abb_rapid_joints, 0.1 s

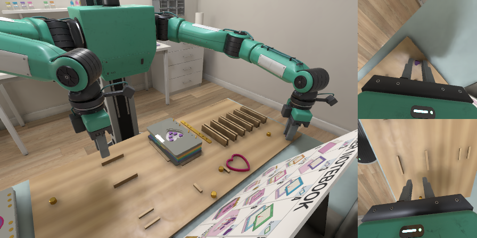R joints 112 50 -116 104 -79 78 -40, 584 -284 118, 1 0 -100, 100 -1 1, 27. L joints 82 24 -86 42 85 -86 -123, 800 299 21, -1 0 -100, 64 -77 0, 23. Torso joints 550. Base. Camera 996 -348 449, -67 50 -55, 60 80 0
T_ROB_R: MoveAbsJ [111.6,50.1,-116.0,103.7,-79.5,77.7,-40.1], vmax, fine, tool0;
T_ROB_R: g_MoveTo 27.1;
T_ROB_L: MoveAbsJ [82.5,24.1,-85.7,42.1,84.8,-85.9,-122.5], vmax, fine, tool0;
T_ROB_L: g_MoveTo 23.4;
Set_torso [549.7];
Set_base [0.0,0.0,0.0];

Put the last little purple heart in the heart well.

T_ROB_R: MoveAbsJ [111.6,50.1,-116.0,103.6,-79.5,77.7,-40.2], vmax, fine, tool0;
T_ROB_L: MoveAbsJ [82.4,23.8,-85.7,41.5,84.8,-86.0,-122.8], vmax, fine, tool0;
T_ROB_L: g_MoveTo 0.3;
Set_base [-0.1,-0.1,0.0];
